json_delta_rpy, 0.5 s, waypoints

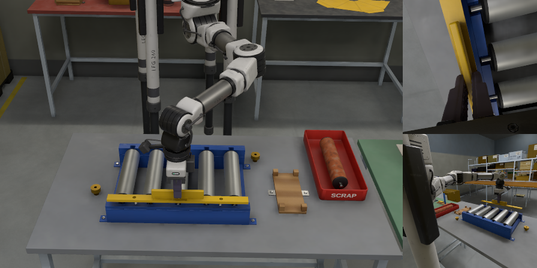R 837 -215 125, 0 0 -100, -96 27 0, 7. Base. Camera 1815 -417 989, -80 22 -56, 25 97 1

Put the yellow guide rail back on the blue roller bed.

{"arm": {"position": {"x": -14.7, "y": 1.4, "z": -5.5}, "rotation": {"roll": -0.5, "pitch": 0.0, "yaw": 0.0}, "grip": 0.00}}
